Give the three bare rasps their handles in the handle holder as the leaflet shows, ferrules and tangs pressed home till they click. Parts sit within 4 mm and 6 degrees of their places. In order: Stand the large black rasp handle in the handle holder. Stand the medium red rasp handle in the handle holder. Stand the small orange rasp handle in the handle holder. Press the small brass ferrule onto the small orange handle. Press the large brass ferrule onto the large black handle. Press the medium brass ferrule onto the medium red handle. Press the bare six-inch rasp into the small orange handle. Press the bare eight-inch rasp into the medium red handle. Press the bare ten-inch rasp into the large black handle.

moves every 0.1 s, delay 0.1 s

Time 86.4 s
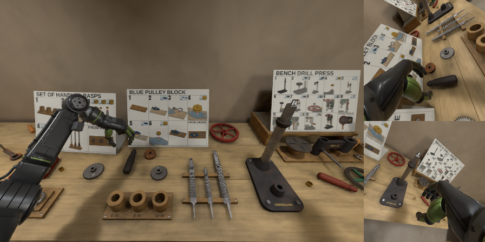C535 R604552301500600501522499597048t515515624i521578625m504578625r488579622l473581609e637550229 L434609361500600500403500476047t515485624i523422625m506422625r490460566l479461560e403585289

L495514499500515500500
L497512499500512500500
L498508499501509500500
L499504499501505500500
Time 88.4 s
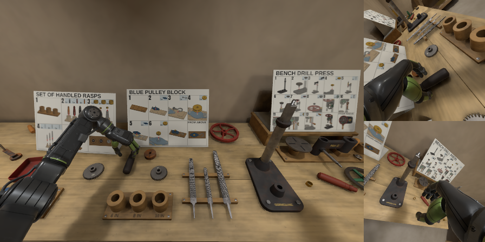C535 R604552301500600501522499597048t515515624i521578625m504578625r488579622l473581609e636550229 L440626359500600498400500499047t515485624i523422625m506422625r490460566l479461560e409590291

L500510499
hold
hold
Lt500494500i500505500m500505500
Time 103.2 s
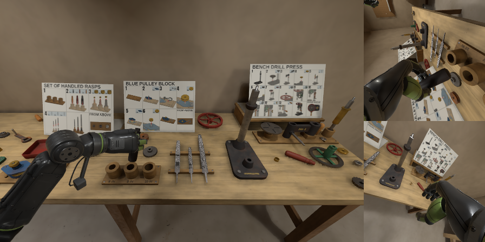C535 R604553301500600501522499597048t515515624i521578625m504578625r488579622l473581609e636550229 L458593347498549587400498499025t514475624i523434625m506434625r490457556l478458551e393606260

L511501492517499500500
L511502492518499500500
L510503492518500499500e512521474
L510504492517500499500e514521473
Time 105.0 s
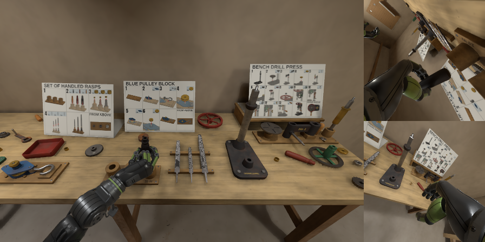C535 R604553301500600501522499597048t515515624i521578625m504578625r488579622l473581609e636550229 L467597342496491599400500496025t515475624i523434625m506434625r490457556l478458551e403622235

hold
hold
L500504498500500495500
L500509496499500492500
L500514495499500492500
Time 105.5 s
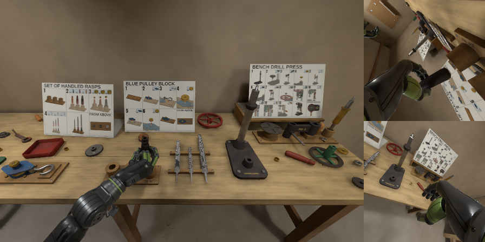C535 R604553301500600501522499597048t515515624i521578625m504578625r488579622l473581609e636550229 L467598341496491600400504496025t515475624i523435625m506434625r490457556l478458551e404623233

L500518497500500494500
L500521499
L499521500
L499519500
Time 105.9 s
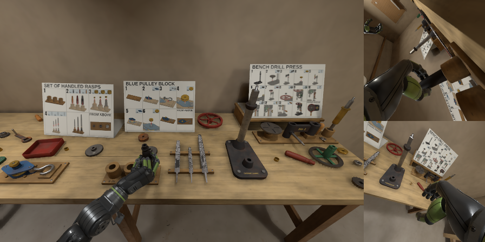C535 R604553301500600501522499597048t515515624i521578625m504578625r488579622l473581609e636550229 L468606340495492600401511496025t515475624i523435625m506434625r490457556l478458551e405623229

L499517500
L499513501
L499509501
hold
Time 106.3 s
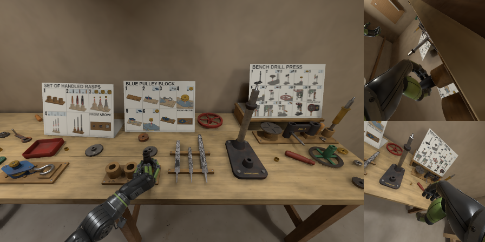C535 R604553301500600501522499597048t515515624i521578625m504578625r488579622l473581609e636550229 L468613340495492600401511496025t515475624i523435625m506434625r490457556l478458551e404623229

L499501500
hold
hold
Lt501487497i499506498m500506498
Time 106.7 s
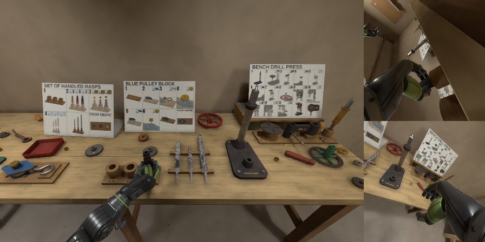C535 R604553301500600501522499597048t515515624i521578625m504578625r488579622l473581609e636550229 L468614340495492600401511496027t514476624i523434625m507433625r490457556l478458551e404623228

Lt500496499i500502499m500502499
Lt500501500i500499500m500499500
Lt500503500i500497500m500497500
Lt500505500i500495500m500495500
Lt501506500i500492500m500493500r500502503l500500503
Lt501503500i500494500r500501503l500501503
Lr500502506l501502506
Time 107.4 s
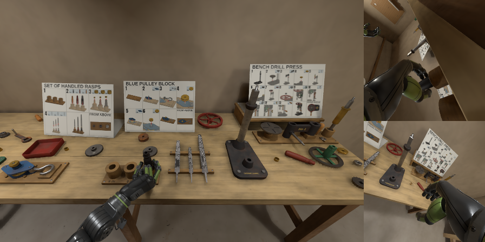C535 R604553301500600501522499597048t515515624i521578625m504578625r488579622l473581609e636550229 L468614340495492600401511496039t515481624i523427625m507427625r490458558l478459552e404623228

Lr500500504l500501504
Lr500500504
Lr500500502l500500502
Lr500500502
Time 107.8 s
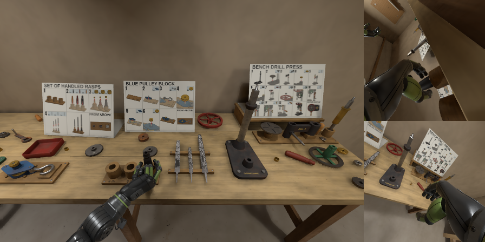C535 R604553301500600501522499597048t515515624i521578625m504578625r488579622l473581609e636550229 L468614340495492600401511496041t515481624i523425625m507425625r490459564l478460558e404623228

hold
Lr500501501l501500501
Rt500497501i500504501m500502500r500499500 Lr500501501
Rt500489502i501513502m500509502r500485494l501493500 Lr500501501
Rt500480500i502522500m501519501r501466476l503475492 Ll500501501
Rt500478498i502521498m502523500r502465457l506460472
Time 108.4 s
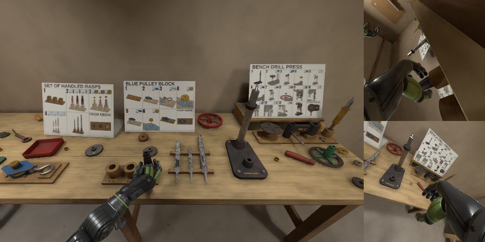C535 R604553301500600501522499597064t515507626i522588627m504584627r488568618l473576609e636550229 L468614340495492600401511496041t515481624i523425625m507425625r490460566l479460559e404623228

Rt500484497i502514497m502518498r499479457l504469457
Rl502486464
Rr501500491l500500481
Rt500499500r501500498l500500493
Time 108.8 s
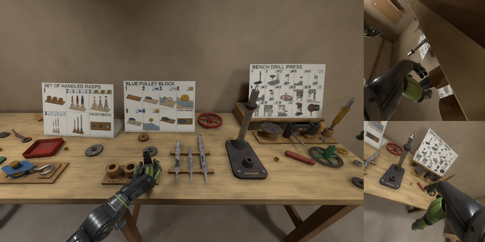C535 R604553301500600501522499597096t515488623i524604625m506606625r489539570l478539564e636550229 L468614340495492600401511496041t515481624i523425625m507425625r490460566l479461560e404623228

Rr501500498l501500496
Rr500501496
Rr500501497
L499500499
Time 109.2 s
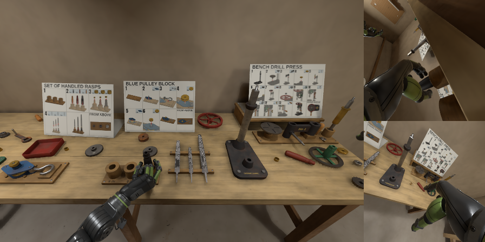C535 R604553301500600501522499597096t515488623i524604625m506606625r490540567l479539560e636550229 L468614340495492600401511496041t515481624i523425625m507425625r490460566l479461560e404623228

L500500489
L499499478500500499500t500503500i500497500m500497500
L495496472497499496500
L491493473494499494500
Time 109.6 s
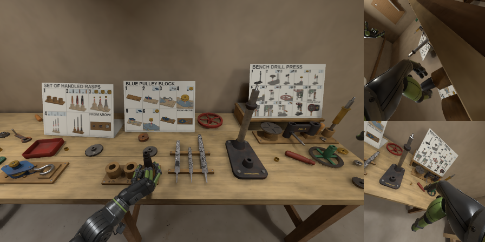C535 R604553301500600501522499597096t515488623i524604625m506606625r490540567l479539560e636550229 L467613332494494600401513495045t515483624i523423625m507423625r490460566l479461560e405622220

L486491479490498491500
L481490487488498489500
L477491495487498488500
L474492501487497488500
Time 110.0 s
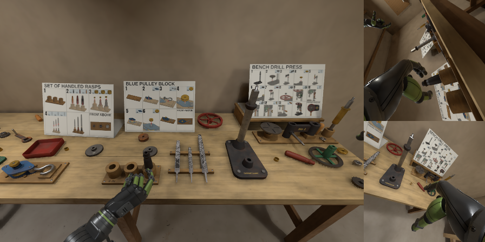C535 R604553301500600501522499597096t515488623i524604625m506606625r490540567l479539560e636550230 L460610325492512599404527489047t515484624i523422625m507422625r490460566l479461560e402618211

L473493503486496489500e498496494
L474494503486497489500e497496496
L475496502486497490500e495495498
L475496502486496490500e493494499
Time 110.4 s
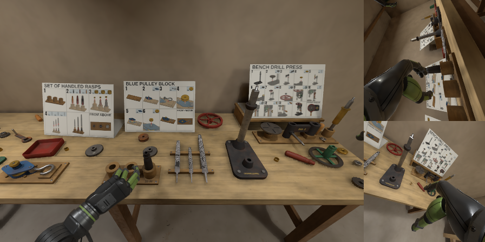C535 R604553301500600501522499597096t515488623i524604625m506606625r490540567l479539560e636550229 L450608326492531595410538480047t515484624i523422625m507422625r490460566l479461560e400616209

L475496501486496490500e493494500
L475497499485496491500
L476498498485496491500
L477497497485495491500
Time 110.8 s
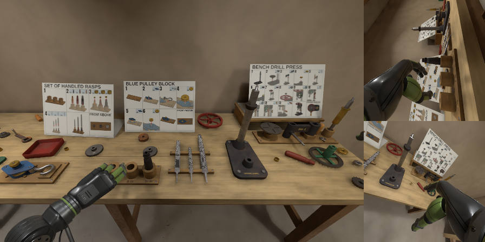C535 R604553301500600501522499597096t515488623i524604625m506606625r490540567l479539560e636550229 L438608324493554584419546464047t515484624i523422625m507422625r490460566l479461560e396612209

L477497496485495492500
L478498495485495492500
L479498495485495492500
L480498494485495492500
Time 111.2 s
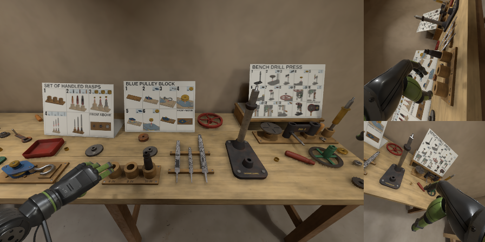C535 R604553301500600501522499597096t515488623i524604625m506606625r490540567l479539560e637550229 L430608322496570571427546450047t515484624i523422625m507422625r490460566l479461560e391608210

L480498494485495492500
L481498493485494492500
L482498492485494492500
L482498492485494492500
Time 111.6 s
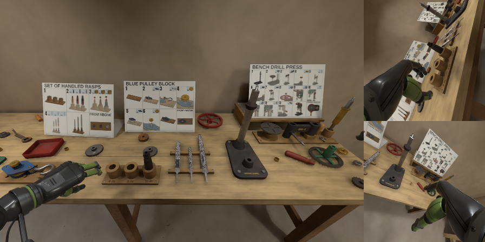C535 R604552301500600501522499597096t515488623i524604625m506606625r490540567l479539560e637550229 L421607317502586551439541432047t515484624i523422625m507422625r490460566l479461560e387603210

L483498492485494492500
L482498491485494493500
L479497487485494493500
L475497481486494493500
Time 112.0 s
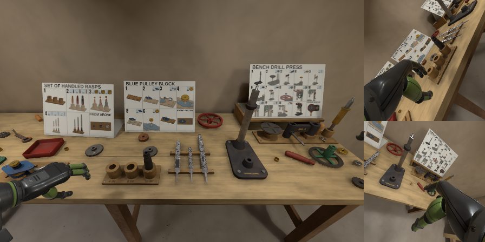C535 R604552301500600501522499597096t515488623i524604625m506606625r490540567l479539560e637550229 L415607312508594534449533421047t515484624i523422625m507422625r490460566l479461560e384598210

L470496474491495495500
L468494468496498498500
L470491464498500500500
L475488465
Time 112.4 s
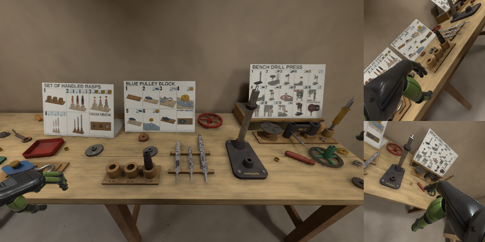C535 R604552301500600501522499597096t515488623i524604625m506606625r490540567l479539560e637550229 L402605299513596524455527415047t515484624i523422625m507422625r490460566l479461560e389600202

L482488471
L488489479
L494493489
hold
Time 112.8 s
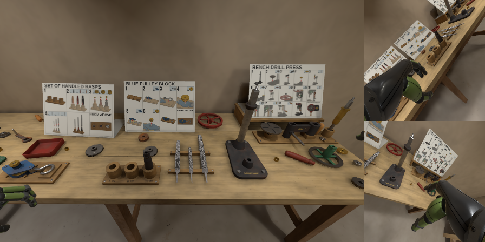C535 R604552301500600501522499597096t515488623i524604625m506606625r490540567l479539560e637550230 L395600287512596523455526415047t515484624i523422625m507422625r490460566l479461560e392601198

hold
hold
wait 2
L500500502
hold
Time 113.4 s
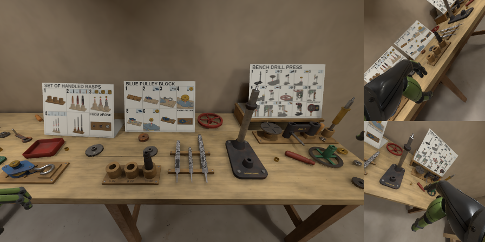C535 R604552301500600501522499597096t515488623i524604625m506606625r490540567l479539560e637550230 L395600287512597523455526415047t515484624i523422625m507422625r490460566l479461560e392601198

hold
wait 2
R499500502500500502500
R496501504500501504500
R494502505499502507500
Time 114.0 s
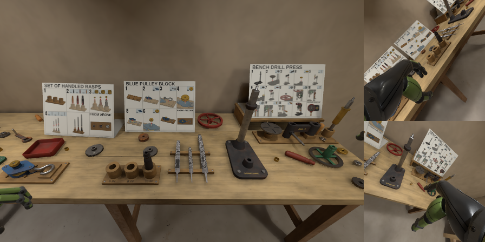C535 R604553301498600501523499597096t515488623i524604625m506606625r490540567l479539560e637550229 L395600287512597523455526415047t515484624i523422625m507422625r490460566l479461560e392601198

R491503507498503510500
R488503509498504513500
R486504510498505516500e500499501
R484504511497506519500e499496501 L500500501
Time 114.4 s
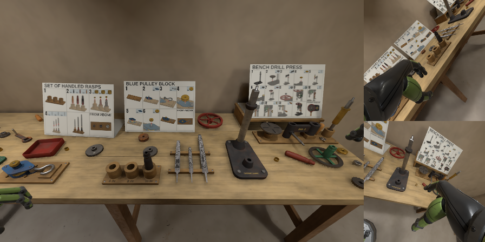C535 R598554304478598499528508596096t515488623i524604625m506606625r490540567l479539560e637550231 L395600287512597523455526415047t515484624i523422625m507422625r490460566l479461560e392601198

R482502512495508521500e500497504
R481501514494510524500
R480501515493512527500
R479499517491514530500
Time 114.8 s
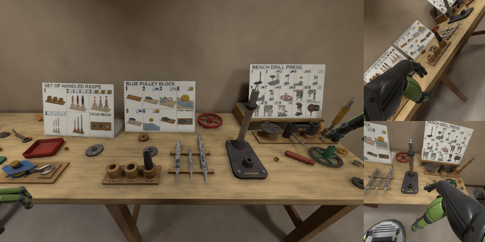C535 R589554309450586495534525591096t515488623i524604625m506606625r490540567l479539560e637550234 L395600287512597523455526415047t515484624i523422625m507422625r490460566l479461560e392601198

R480497519488516533500e500500507
R482495521485517534500e500500505
R485494523483519536500
R489493526480522538500
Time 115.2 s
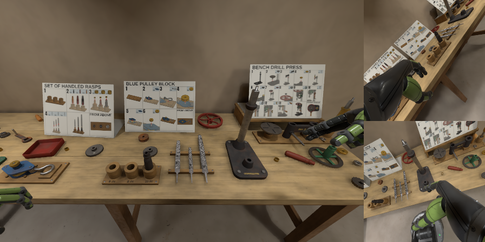C535 R578551318410544499531565569096t515488623i524604625m506606625r490540567l479539560e637550237 L395600287512597523455526415047t515484624i523422625m507422625r490460566l479461560e392601198

R494492529477524539500
R500493532474525541500
R507496535471526542500
R515499538468527544500
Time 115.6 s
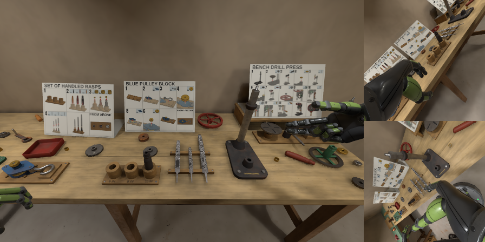C535 R578546332405491528499596529096t515488623i524604625m506606625r490540567l479539560e637553241 L395600287512597523455526415047t515484624i523422625m507422625r490460566l479461560e392601198

R521503541466527546500
R527507543464527549500
R532508544464527554500
R533507543467526558500e499514508 Le500500500
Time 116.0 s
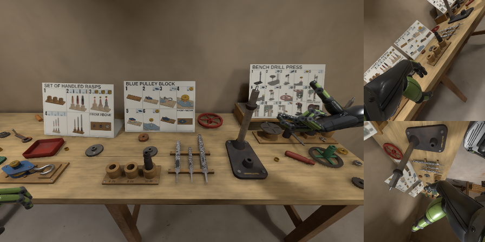C535 R590547353446462575434575491096t515488623i524604625m506606625r490540567l479539560e637556244 L395600287512597523455526415047t515484624i523422625m507422625r490460566l479461560e392601198

R529505540472523558500e499519509
R529508540473523562500
R526514536476520558500
R523523531476518554500
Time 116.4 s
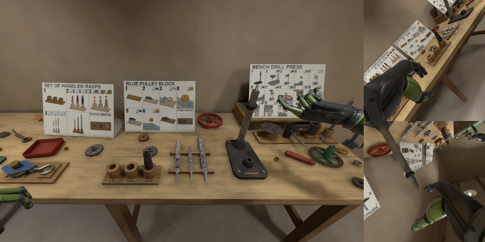C535 R604551370503479598400495502096t515488623i524604625m506606625r490540567l479539560e635565249 L395600287512597523455526415047t515484624i523422625m507422625r490460566l479461560e391601198

R524533528474518552500
R526538524474518547500
R529537519476519539500
R533532515478521532500
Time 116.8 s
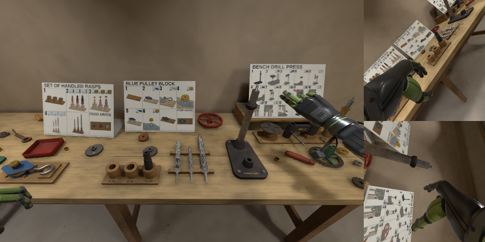C535 R615568380525525593425444535096t515488623i524604625m506606625r490540567l479539560e633573253 L395600287512597523455526415047t515484624i523422625m507422625r490460566l479461560e391601198

R537524511481522526500e494511513
R539519506483523521500e494509514
R538517501484522519500
R534514498485521518500
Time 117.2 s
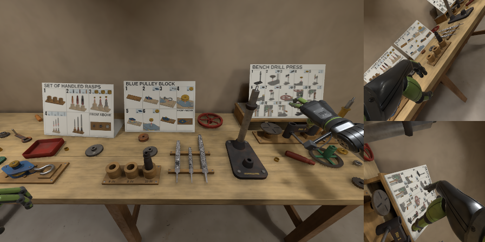C535 R632581383535562570467438572096t515488623i524604625m506606625r490540567l479539560e631576259 L395600287512597523455526415047t515484624i523422625m507422625r490460566l479461560e392601197

R528513494485520517500
R522512492486519517500
R518511490487518516500e496498512
R513511488488517515500e497496512
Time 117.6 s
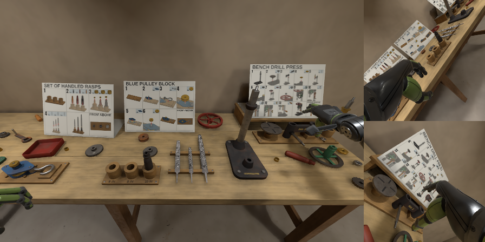C535 R644589380531585543506453588096t515488623i524604625m506606625r490540567l479539560e629577265 L395600287512597523455526415047t515484624i523422625m507422625r490460566l479461560e392601197

R509510487488515514500e497496510
R505509487489514514500e497496510
R502507488490513513500
R501505488491511511500
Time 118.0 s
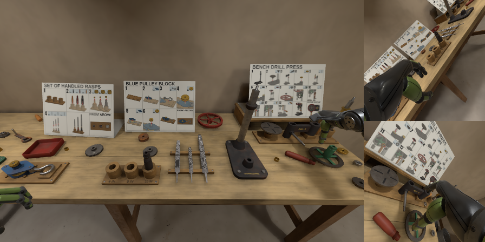C535 R647594374518596521534474590096t515488623i524604625m506606625r490540567l479539560e627575269 L395600287512597523455526415047t515484624i523422625m507422625r490460566l479461560e392601197

R499504489491509509500
R498503490492508508500
R498502491494507507500
R498501492495506506500
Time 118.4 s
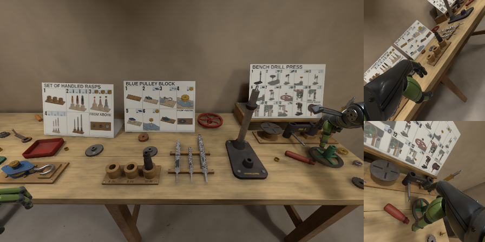C535 R646597368507600507549491587096t515488623i524604625m506606625r490540567l479539560e626574272 L395600287512597523455526415047t515484624i523422625m507422625r490460566l479461560e392601197

R498500494496505505500
R498500496497503503500
R498499498498501502500
R499499499
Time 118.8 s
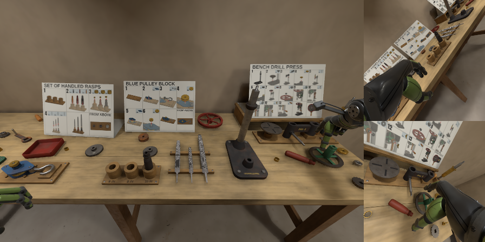C535 R645597366500600501554499584096t515488623i524604625m506606625r490540567l479539560e626574273 L395600287512597523455526415047t515484624i523422625m507422625r490460566l479461560e392601197

hold
hold
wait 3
R501500501
hold
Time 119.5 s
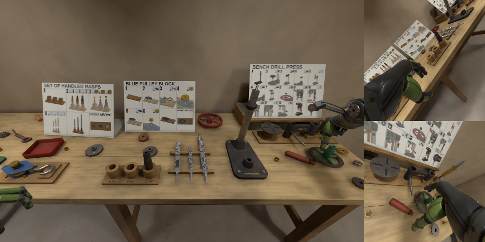C535 R645597366500600500554500584096t515488623i524604625m506606625r490540567l479539560e625574273 L395600287512597523455526415047t515484624i523422625m507422625r490460566l479461560e392601197

hold
hold
R499508500t500508501i500492500m500491500
R499517499499501500500t500511501i500488500m500487500
R500523499t500514501i500488500m500487501
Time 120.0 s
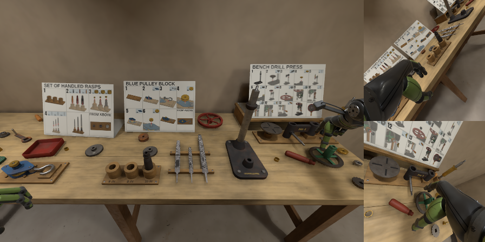C535 R645601366500600500555500584087t515495624i524595626m506598625r490540567l479539560e625575273 L395600287512597523455526415047t515484624i523422625m507422625r490460566l479461560e392601198

R500526500t500512500i500489500m500487500
R499524500t500512500i500487500m500488500
R499518500t500512500i500489500m500488500
R500509500t500512500i500496500m500495500r500500498l500500499
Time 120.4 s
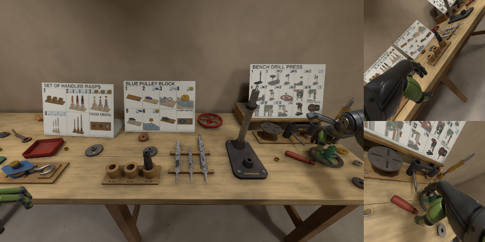C535 R645611366500600499555501584060t515509624i524582625m506584625r490540567l479539560e625578271 L395600287512597523455526415047t515484624i523422625m507422625r490460566l479461560e391601197

Rt500503500i500498500m500496500r500500499l500501500
Rt500504500i500496500m500496500
Rt501520496i499487498m500488497r500501498l500500498
Rt500499500i500501500m500501500r500500501l500499500
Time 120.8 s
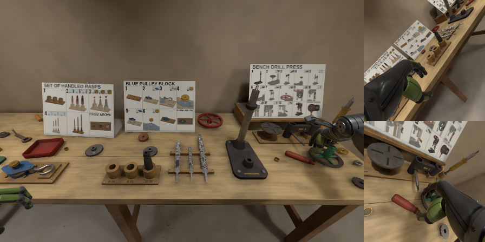C535 R645612366500600499555501584038t515521624i523574625m506574625r490540565l479540559e625579271 L395600287512597523455526415047t515484624i523422625m507422625r490460566l479461560e392601197

Ri500504501m500504501r500500501
Ri501507501
Rt500496500i500502500
hold
